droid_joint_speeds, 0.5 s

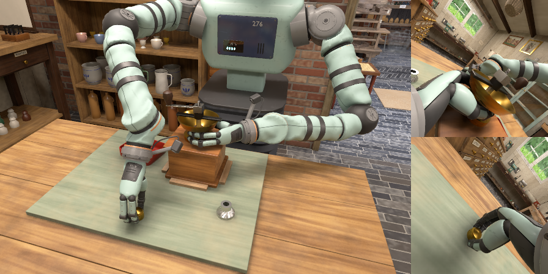R joints 97 34 -112 65 -123 41 -117, 673 -126 26, 0 -1 -100, 100 2 0, 22, tips 13 21 105, 20 56 106, 5 55 105. L joints 36 34 -49 108 25 -10 111, 464 -54 136, -9 -100 -2, -100 9 0, 49, tips 12 -10 104, 16 -69 105, 3 -74 105. Torso joints 225. Base. Camera 1073 136 488, -83 -23 -51, -27 96 2

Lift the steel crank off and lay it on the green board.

[0.32, 0.23, -0.03, 0.51, -0.07, 0.23, 0.13, 0.53, 0.000, -0.017, 0.001, 0.000, 0.017, 0.000, 0.000, 0.018, 0.001, 0.00, 0.00, 0.00, 0.00, 0.00, 0.00, 0.00, 0.58, 0.000, 0.000, 0.000, 0.000, 0.000, 0.000, 0.000, 0.000, 0.000, 0.000, 0.000, 0.000, 0.000]
